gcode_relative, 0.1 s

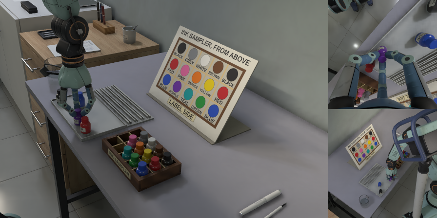R 329 175 805, 0 0 -100, 72 70 0, 16, tips 0 -16 146, 14 8 147, -14 8 147. Base. Camera 479 -731 1343, 10 86 -51, 100 -9 4

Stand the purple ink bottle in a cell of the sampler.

G91 G1 X-0.1 Y0.0 Z4.8 A0.0 B0.0 C0.0 S0.2
M100 (thumb) 0.0 -1.3 0.8
M100 (index) 1.3 0.4 0.8
M100 (middle) -1.2 0.9 0.8
